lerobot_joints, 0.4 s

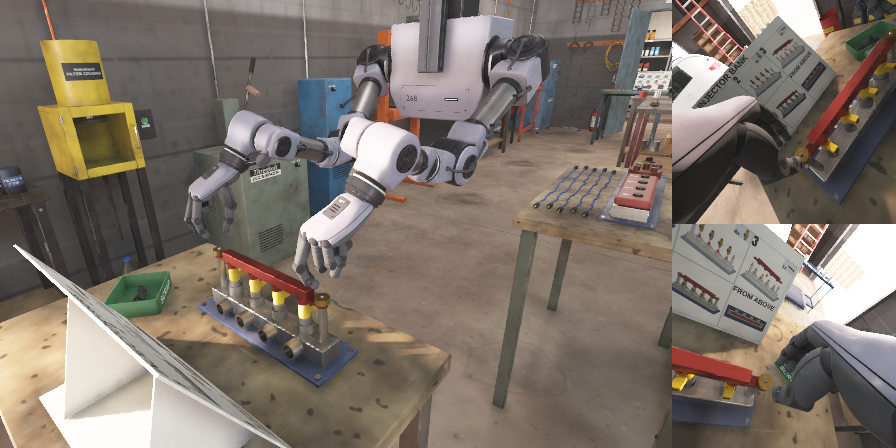R joints 48 -16 58 -26 -71 25, 723 -155 180, 4 0 -100, 96 -27 4, 28, tips 11 24 124, 22 68 125, 5 66 124, -11 40 60, -27 38 55. L joints 49 -8 63 6 -75 -18, 722 158 180, 4 -1 -100, -92 38 -4, 28, tips 22 -26 124, 22 -69 125, 5 -69 125, -11 -40 60, -27 -37 55. Torso joints 527. Base. Camera 1119 532 495, -70 -61 -38, -65 76 -3
{"right_j1.pos": 48.2, "right_j2.pos": -15.5, "right_j3.pos": 58.4, "right_j4.pos": -26.2, "right_j5.pos": -71.4, "right_j6.pos": 24.8, "right_grip.pos": 30, "right_thumb_x.pos": 11.1, "right_thumb_y.pos": 23.8, "right_thumb_z.pos": 123.6, "right_index_x.pos": 22.4, "right_index_y.pos": 68.2, "right_index_z.pos": 125.0, "right_middle_x.pos": 5.0, "right_middle_y.pos": 66.2, "right_middle_z.pos": 124.2, "right_ring_x.pos": -11.4, "right_ring_y.pos": 40.1, "right_ring_z.pos": 60.4, "right_little_x.pos": -27.1, "right_little_y.pos": 37.5, "right_little_z.pos": 54.7, "left_j1.pos": 49.4, "left_j2.pos": -7.9, "left_j3.pos": 63.2, "left_j4.pos": 6.3, "left_j5.pos": -75.2, "left_j6.pos": -17.9, "left_grip.pos": 29, "left_thumb_x.pos": 21.8, "left_thumb_y.pos": -26.0, "left_thumb_z.pos": 124.0, "left_index_x.pos": 22.4, "left_index_y.pos": -68.8, "left_index_z.pos": 125.2, "left_middle_x.pos": 5.0, "left_middle_y.pos": -68.6, "left_middle_z.pos": 124.6, "left_ring_x.pos": -11.5, "left_ring_y.pos": -40.4, "left_ring_z.pos": 60.1, "left_little_x.pos": -27.1, "left_little_y.pos": -37.4, "left_little_z.pos": 54.8, "t1.pos": 527.2, "forward.pos": 0.0, "left.pos": 0.0, "turn_left.pos": 0.0}

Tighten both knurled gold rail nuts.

{"right_j1.pos": 41.3, "right_j2.pos": -11.4, "right_j3.pos": 77.3, "right_j4.pos": -13.0, "right_j5.pos": -72.3, "right_j6.pos": 5.2, "right_grip.pos": 61, "right_thumb_x.pos": 15.2, "right_thumb_y.pos": 9.5, "right_thumb_z.pos": 124.3, "right_index_x.pos": 24.0, "right_index_y.pos": 84.3, "right_index_z.pos": 125.1, "right_middle_x.pos": 5.0, "right_middle_y.pos": 84.7, "right_middle_z.pos": 125.0, "right_ring_x.pos": -11.4, "right_ring_y.pos": 40.1, "right_ring_z.pos": 65.4, "right_little_x.pos": -27.1, "right_little_y.pos": 37.5, "right_little_z.pos": 58.7, "left_j1.pos": 39.3, "left_j2.pos": -6.1, "left_j3.pos": 84.3, "left_j4.pos": 3.2, "left_j5.pos": -74.3, "left_j6.pos": -9.8, "left_grip.pos": 62, "left_thumb_x.pos": 15.4, "left_thumb_y.pos": -10.0, "left_thumb_z.pos": 124.3, "left_index_x.pos": 23.8, "left_index_y.pos": -83.5, "left_index_z.pos": 125.2, "left_middle_x.pos": 5.0, "left_middle_y.pos": -84.5, "left_middle_z.pos": 124.9, "left_ring_x.pos": -11.5, "left_ring_y.pos": -40.4, "left_ring_z.pos": 65.1, "left_little_x.pos": -27.1, "left_little_y.pos": -37.4, "left_little_z.pos": 58.8, "t1.pos": 527.1, "forward.pos": 0.0, "left.pos": -0.1, "turn_left.pos": 0.0}
